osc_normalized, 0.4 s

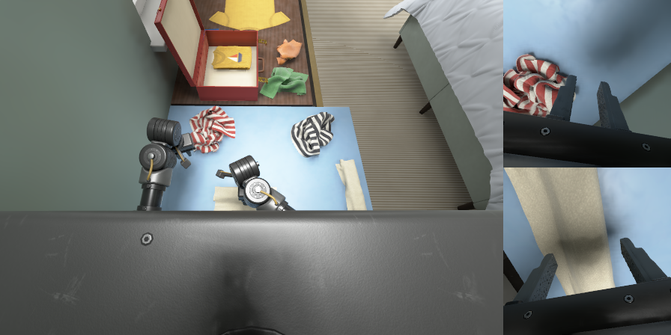R 348 21 852, 0 0 -100, 100 -1 0, 82. L 473 257 923, 17 6 -98, -34 94 0, 28. Base. Head 0 66. Camera 110 0 1618, 41 0 -91, 0 -100 0

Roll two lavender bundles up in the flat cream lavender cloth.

[-0.001, 0.000, -0.056, 0.000, 0.000, 0.000, -0.49, 0.001, 0.000, 0.002, -0.001, 0.002, -0.003, 0.48, 0.000, 0.000, 0.000, 0.000, 0.000]
